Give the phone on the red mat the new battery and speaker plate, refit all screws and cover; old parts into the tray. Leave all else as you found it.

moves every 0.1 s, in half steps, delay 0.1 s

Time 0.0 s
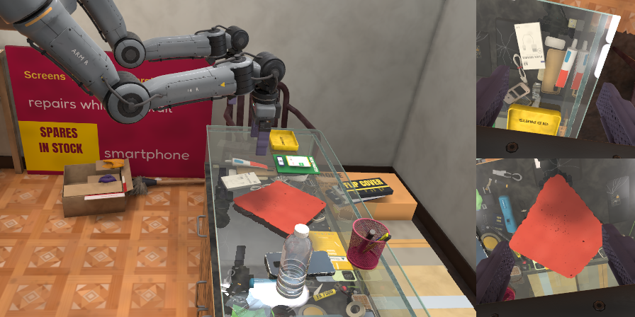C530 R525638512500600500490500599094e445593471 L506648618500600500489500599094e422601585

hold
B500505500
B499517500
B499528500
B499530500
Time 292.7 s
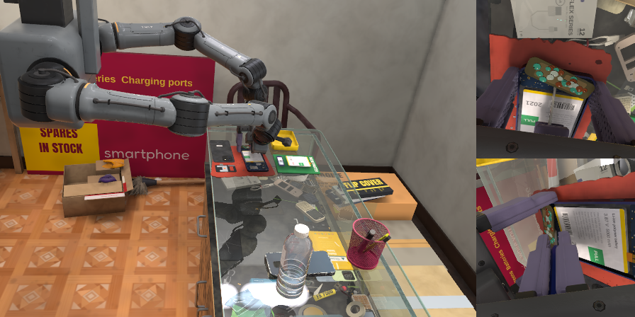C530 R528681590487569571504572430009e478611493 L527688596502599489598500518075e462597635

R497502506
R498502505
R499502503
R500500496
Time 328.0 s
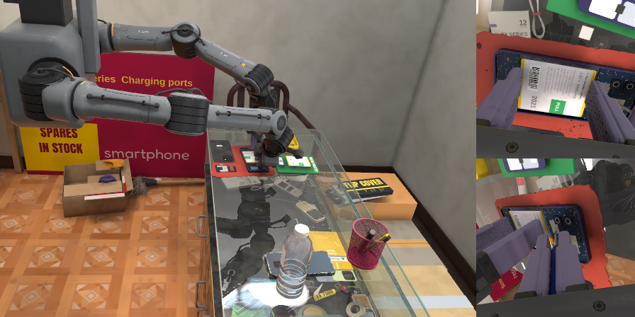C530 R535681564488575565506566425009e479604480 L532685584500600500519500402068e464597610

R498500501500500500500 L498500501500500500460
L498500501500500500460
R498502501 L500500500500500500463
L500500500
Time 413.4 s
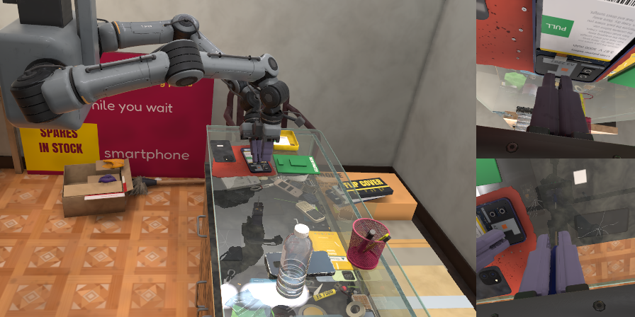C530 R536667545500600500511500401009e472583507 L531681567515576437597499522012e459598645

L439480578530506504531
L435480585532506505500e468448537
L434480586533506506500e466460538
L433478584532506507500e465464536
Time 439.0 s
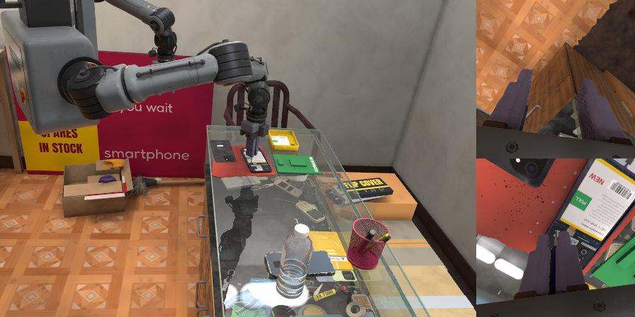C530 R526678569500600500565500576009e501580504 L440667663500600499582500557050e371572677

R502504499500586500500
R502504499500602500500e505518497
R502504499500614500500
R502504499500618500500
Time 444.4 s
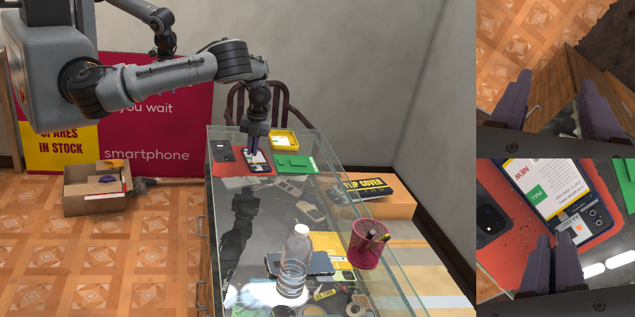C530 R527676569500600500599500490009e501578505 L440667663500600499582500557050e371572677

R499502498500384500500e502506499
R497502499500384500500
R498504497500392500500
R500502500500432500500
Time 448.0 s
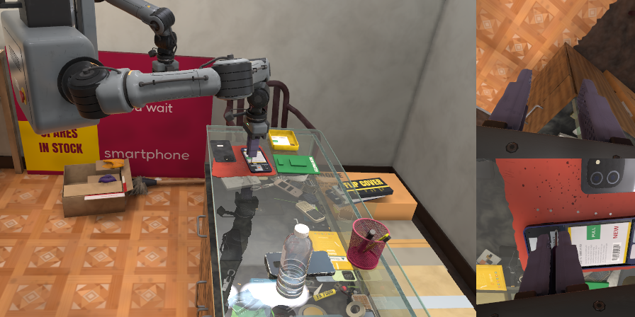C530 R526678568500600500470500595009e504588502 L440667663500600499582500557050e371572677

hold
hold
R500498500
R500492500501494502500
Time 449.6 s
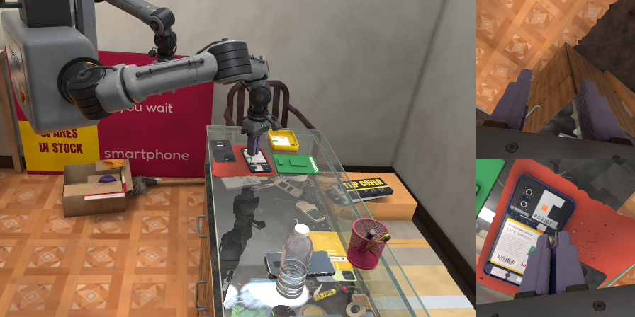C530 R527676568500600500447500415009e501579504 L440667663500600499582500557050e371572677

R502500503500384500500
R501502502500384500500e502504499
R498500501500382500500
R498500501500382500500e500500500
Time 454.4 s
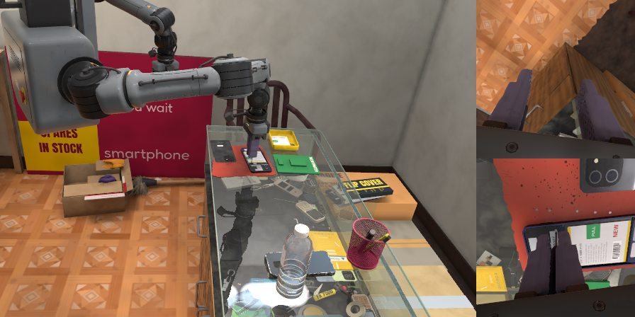C530 R527678568500600501470499595009e504587501 L440667663500600499582500557050e371572677

R497496499
R499490498500492500500
R502490499500450500500e496480500
R502496499500406500500e494474506
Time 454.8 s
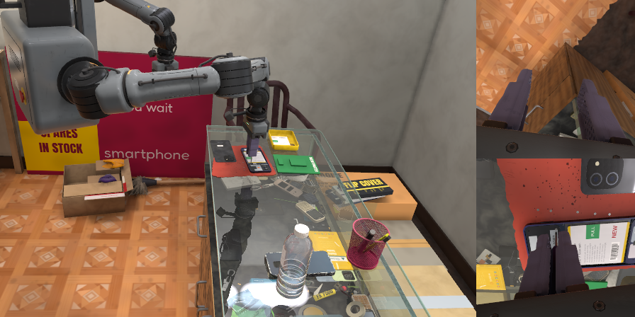C530 R526677568500600500463500593009e503587502 L439667663500600499582500557050e371572677

R501498502500388500500
R500500500500384500500
R502500499500384500500e492476507
R504500500500382500500
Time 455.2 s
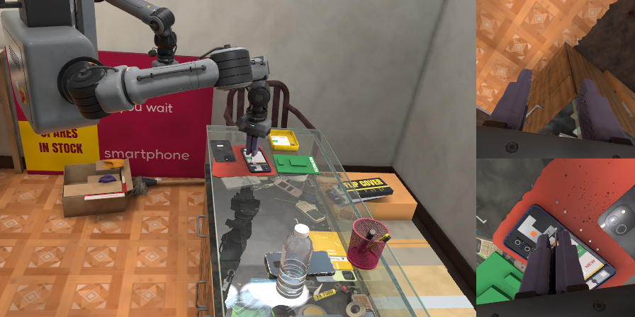C530 R526677568500600500406500533009e502582503 L440667663500600499582500557050e371572677

R503498501500382500500
R503498501500384500500e498492501
R503500501500384500500e502504499
R503500501500382500500
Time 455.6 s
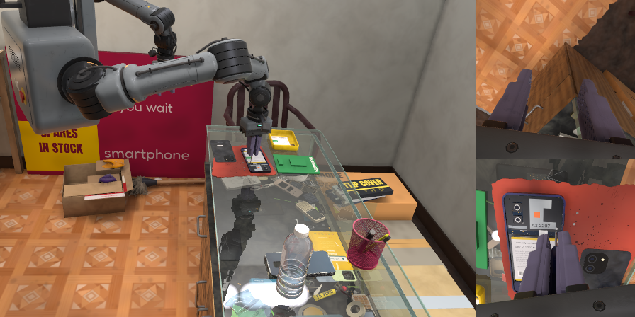C530 R527676568500600500415500447009e501578504 L440667663500600499582500557050e371572677

R501502502500382500500e500502500
R501500502502384499500e502504499
R501500502500384500500e502504499
R499500503499384498500
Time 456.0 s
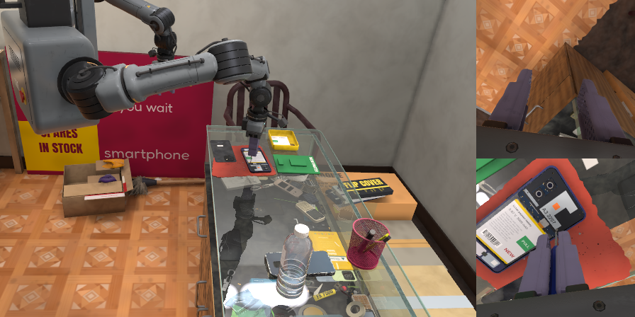C530 R527676568500600500489500401009e501579504 L440667663500600499582500557050e371572677

R499500503500382500500e500500500
R498500501500382500500e502508496
R498500501500384500500
R497500502500382500500e500500500
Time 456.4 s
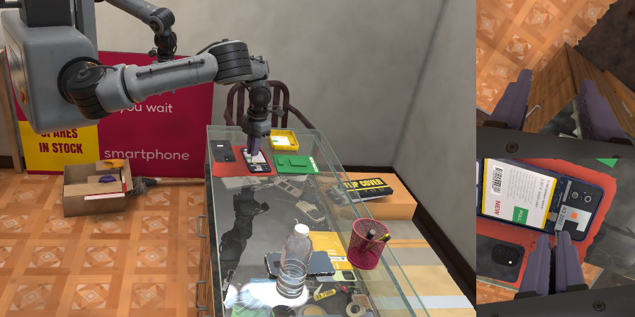C530 R527677569500600500571500430009e501579505 L440667663500600499582500557050e371572677

R498498501500382500500
R497502499500384500500e501502497
R498500501500384500500
R499502498500382500500e502506496
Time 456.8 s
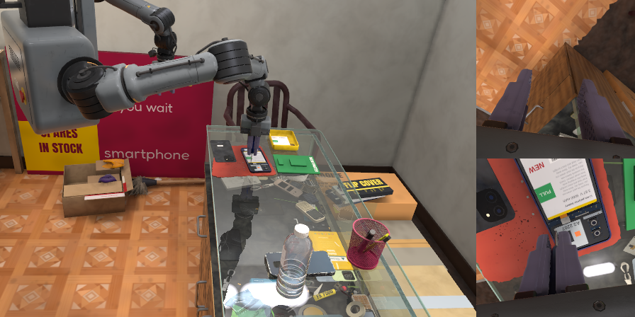C530 R527677569500600500599500512009e501579505 L440667663500600499582500557050e371572677

R500500500500382500500
R499504498500392500500
R497504499500434500500
R499504498500476500500
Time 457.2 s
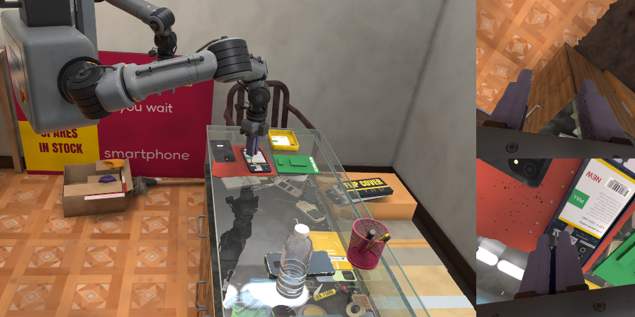C530 R526677569500600501559499581009e501578505 L440667663500600499582500557050e371572677

R500504500
R501504502
R500504500
hold
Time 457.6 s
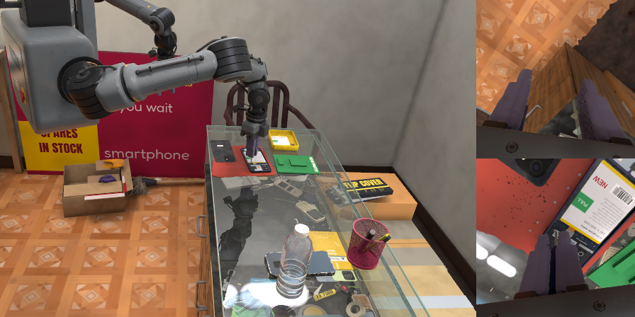C530 R526678569500600500555500583009e501578505 L440667663500600499582500557050e371572677

hold
hold
hold
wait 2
R500496500
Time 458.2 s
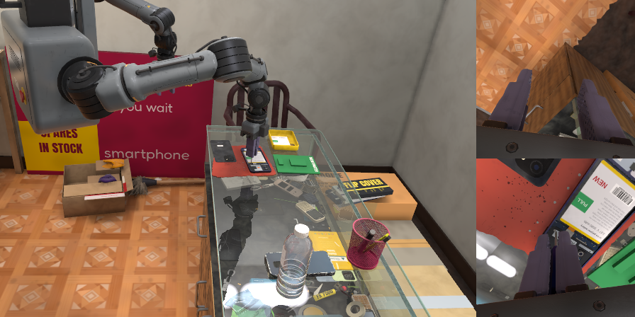C530 R526678569500600501555499583009e501578505 L440667663500600499582500557050e371572677

R500492500
R498494501
R497498499
R497502499
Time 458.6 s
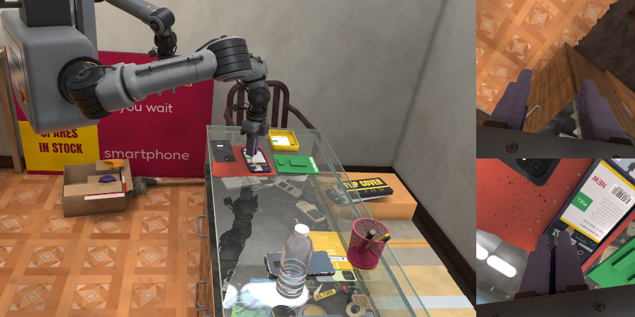C530 R526677569500600501555499583009e501577505 L440667663500600499582500557050e371572677

R500504500
R500506500
R500506500
hold
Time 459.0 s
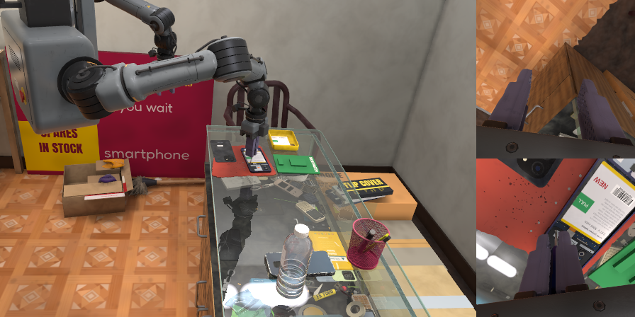C530 R526678569500600501555500583009e501577505 L440667663500600499582500557050e371572677

hold
hold
hold
hold
hold
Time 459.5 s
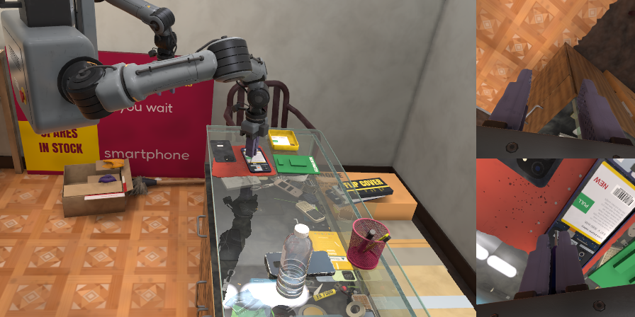C530 R526678569500600501555500583009e501577505 L440667663500600499582500557050e371572677

hold
R500504500500522500500
R500504500500546500500
R500504500500568500500
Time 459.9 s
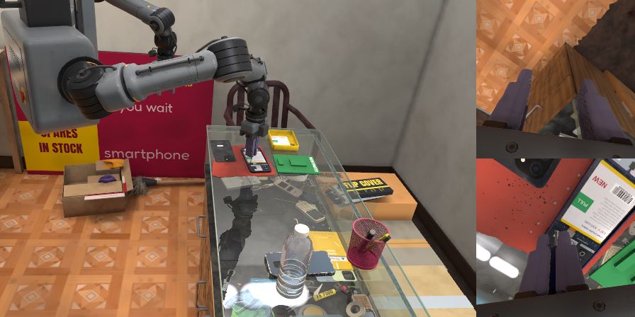C530 R526678569500600500561500579009e501578505 L440667663500600499582500557050e371572677

R500504500500586500500
R502504499501602502500
R502504499501614502500
R502504499500618500500e505520497
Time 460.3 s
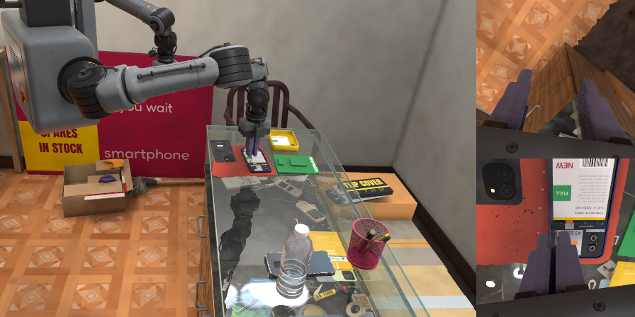C530 R526678569500600501596500529009e502582503 L440667663500600499582500557050e371572677

R502504499498618501500
R501504497500618500500e503514498
R501504497500618500500e501504497
R501504497500618500500e500500500
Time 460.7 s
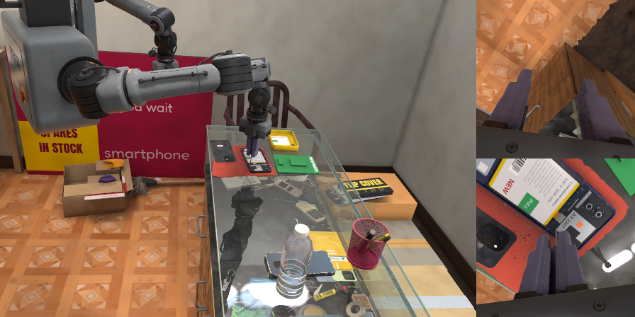C530 R527678569500600500582500443009e503586503 L440667663500600500582500557050e371572677

R501504497500618500500e500500500
R500504496500620500500
R498504497501620502500e501504497
R498504497501618502500
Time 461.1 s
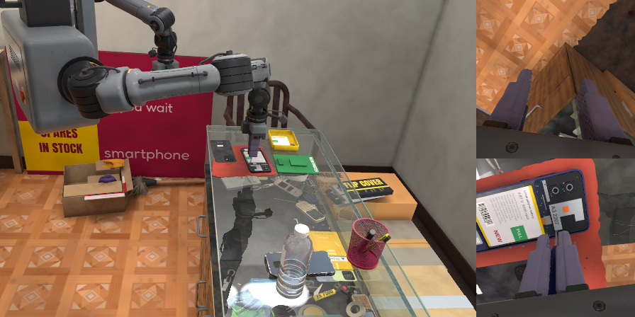C530 R527678568500600500506500400009e503587502 L440667663500600499582500557050e371572677

R498504497500618500500e500500500
R496504498498618501500e499496498
R497504499498618501500e498494501
R497504499500618500500e500500500
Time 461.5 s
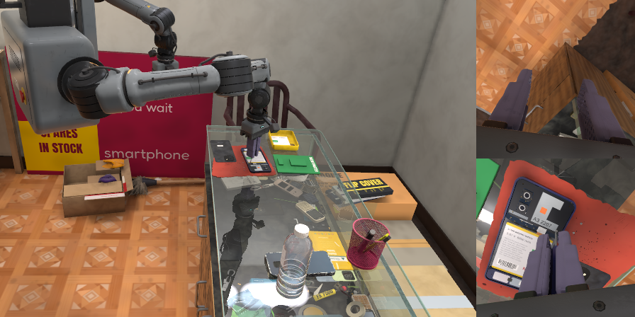C530 R527678568500600500426500433009e503586502 L440667663500600499582500557050e371572677

R497504499500618500500e501502497
R497504499501618502500e501502497
R497504499501616502500e500500500
R496504500500616500500e500500500
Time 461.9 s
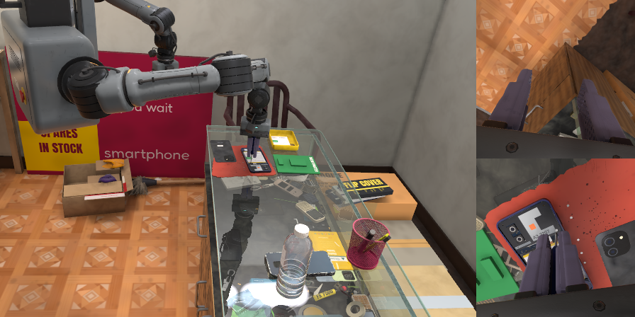C530 R527678568500600500401500517009e503586502 L440667663500600499582500557050e371572677

R496502500500616500500
R496502500501606502500
R498502501501590502500e502514496
R498502501499552503500
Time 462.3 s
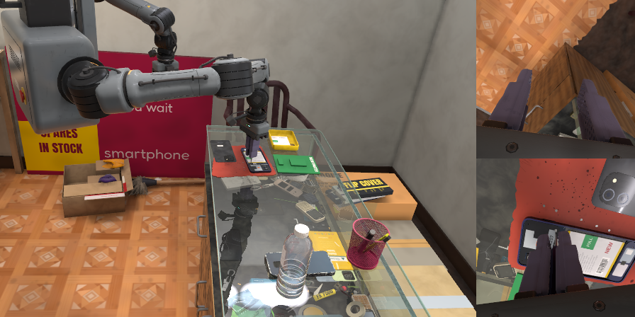C530 R526678568501600501449500586009e504588501 L440667663500600499582500557050e371572677

R497502499498518501500
hold
hold
hold
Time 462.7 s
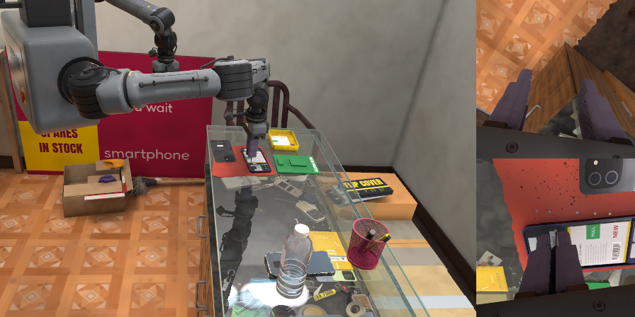C530 R526678568501600500471500596009e504589501 L440667663500600499582500557050e371572677

hold
hold
hold
R499496498
R499490498501492502500e496478505
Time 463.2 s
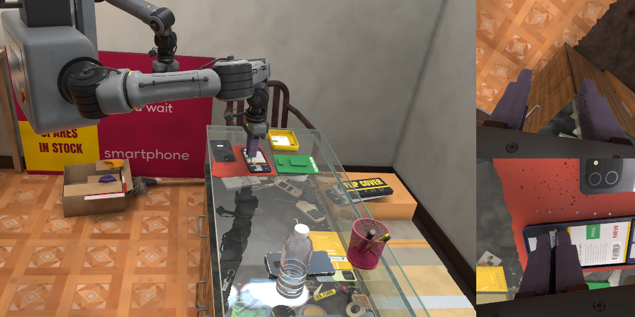C530 R526678568500600500471500596009e504589501 L440667663500600499582500557050e371572677

R500490500500450500500e493468504
R503494501500404500500e492470507
R502500499500388500500
R502498499500384500500
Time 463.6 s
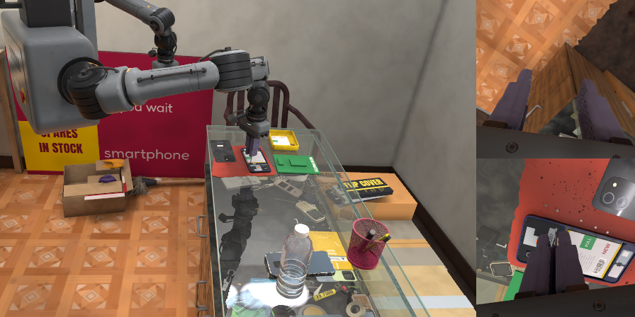C530 R526677568500600500429500570009e503583502 L440667663500600499582500557050e371572677

R502500499500384500500
R503500501500384500500
R503500501500384500500
R503498501502382499500
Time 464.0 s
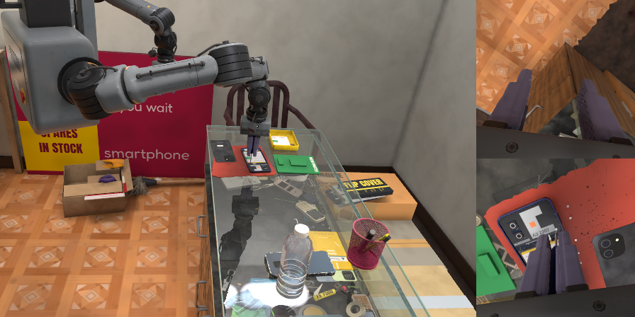C530 R526677568499600500401499489009e502580503 L440667663500600499582500557050e371572677

R503500501502382499500e500498500
R502500499499384498500
R501500502499384498500e501502502
R499500503500384500500e503508501
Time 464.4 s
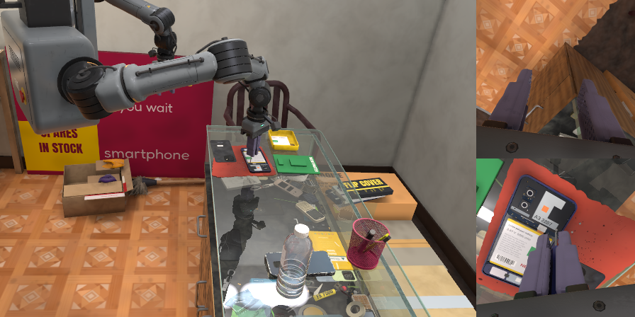C530 R527676568500600500447500415009e501578504 L440667663500600499582500557050e371572677

R501500502500384500500
R501500502500384500500e501504502
R499500503500382500500
R498500501500382500500e500502500
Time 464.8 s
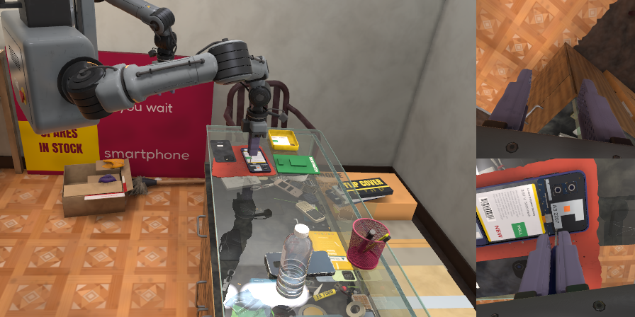C530 R527677568500600500533500406009e501579504 L440667663500600499582500557050e371572677

R499498503500382500500
R498502501500384500500e502504499
R498500501500384500500
R497500499500384500500e501502497
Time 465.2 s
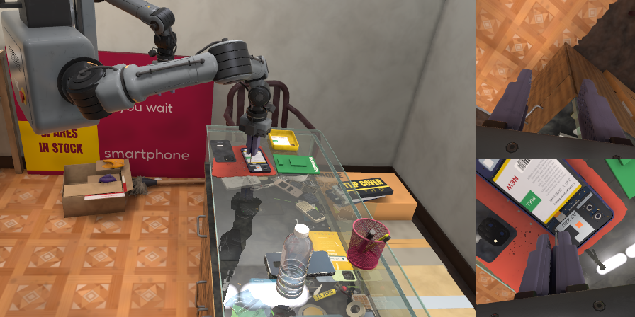C530 R527677569500600500595500468009e501579505 L440667663500600499582500557050e371572677

R498500501500382500500
R499504498500382500500e501502497
R497502499500384500500
R498502497500392500500
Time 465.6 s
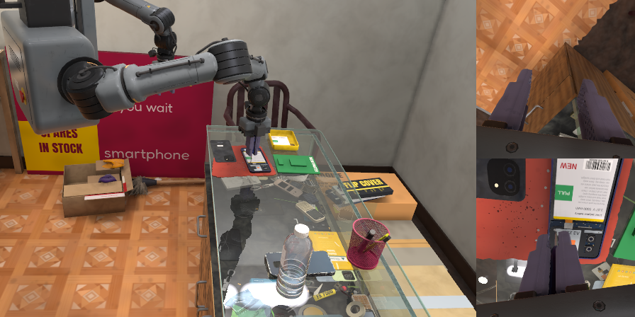C530 R526677569500600500589500545009e501579505 L440667663500600499582500557050e371572677

R499502498500432500500
R500504500
R499506503
R500506500500500500500
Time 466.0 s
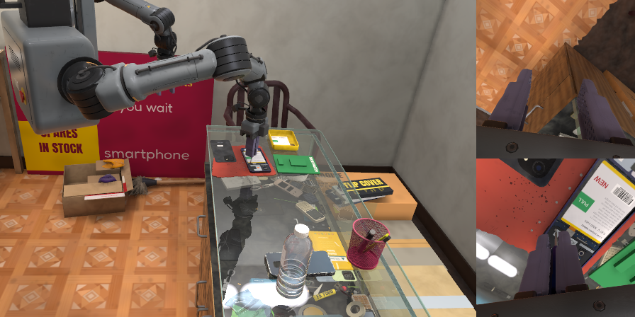C530 R526678568500600500555500583009e500577505 L440667663500600499582500557050e371572677

R500504500
hold
hold
hold
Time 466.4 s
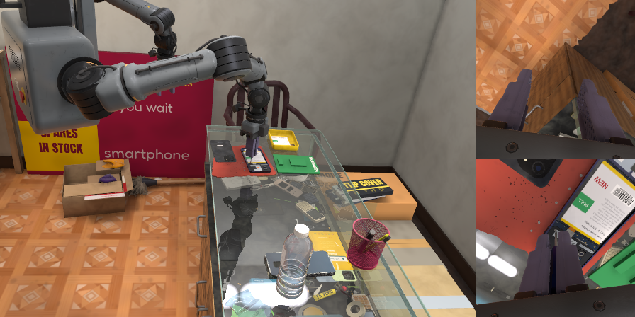C530 R526678568500600500555500583009e501577505 L440667663500600499582500557050e371572677

hold
hold
hold
R498504501500522500500e508524491
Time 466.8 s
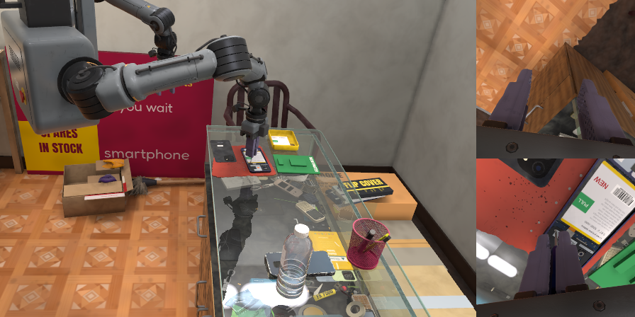C530 R526678568500600500555500583009e501577505 L440667663500600499582500557050e371572677

R498504501500548500500
R499504498500570500500
R502504499500586500500
R502504499500602500500e504516495
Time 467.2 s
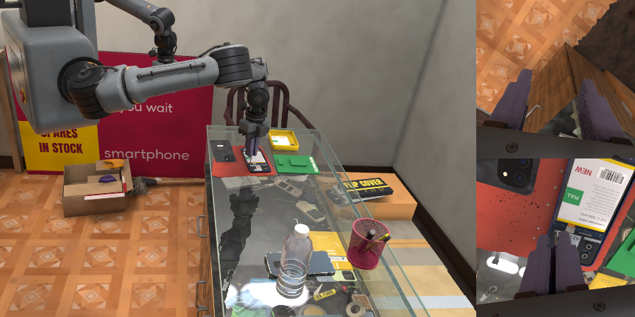C530 R526678569500600500579500562009e502581504 L440667663500600499582500557050e371572677

R502504499500614500500
R501504497500618500500
R501504497500620500500e504518495
R501504497500620500500e502510496
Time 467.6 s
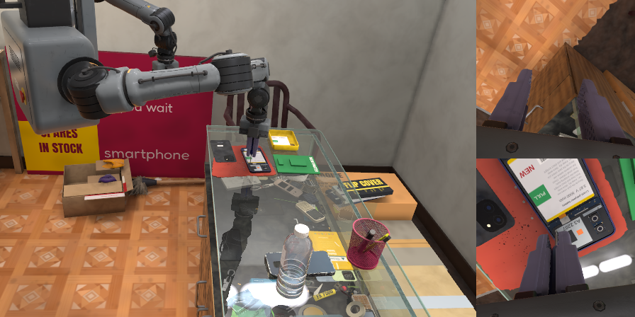C530 R526678569500600500599500485009e503585503 L440667663500600499582500557050e371572677

R501504497500618500500e500498500
R501504497500618500500
R501504497498620501500e499498503
R500504496501620502500e499498503
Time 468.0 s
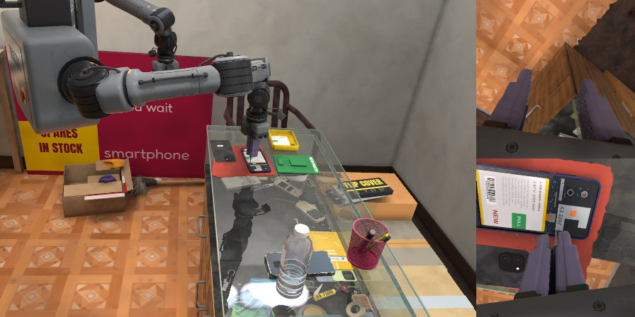C530 R527678568500600500539500408009e503587502 L440667663500600499582500557050e371572677

R498504497500620500500e500500500
R498504497500618500500e501502497
R498504497500618500500e501504497
R498504497500618500500e500502500
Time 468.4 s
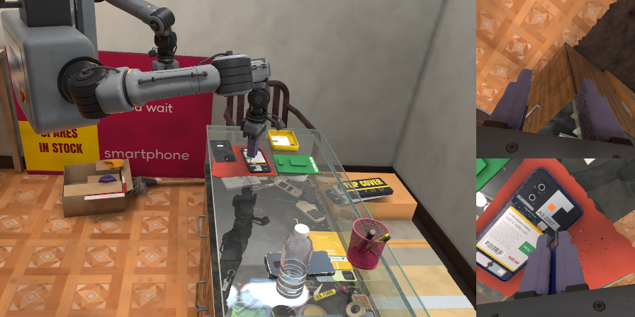C530 R527678568500600501452501412009e503586502 L440667663500600499582500557050e371572677

R496504498499618503500e500500500
R496504498501620502500e500498500
R497504499500620500500
R497504499500618500500e500502500
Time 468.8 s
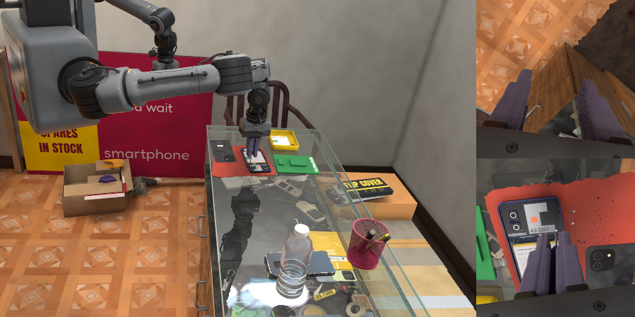C530 R526678568500600501401500483009e503586501 L440667663500600499582500557050e371572677

R497504499500618500500e500500500
R497504499498620501500e499496503
R497504499499616503500
R497502499501606502500e502508499
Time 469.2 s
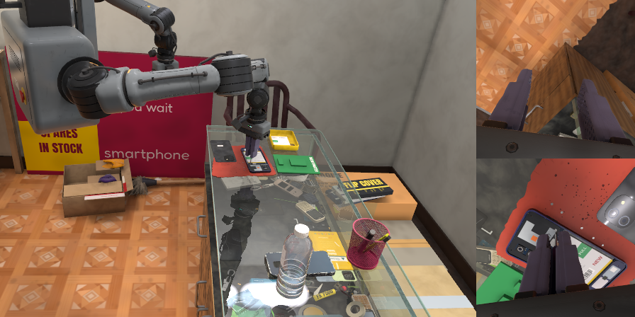C530 R526678568500600500426500567009e503586502 L440667663500600499582500557050e371572677

R497502499500590500500
R497502499500554500500
hold
hold
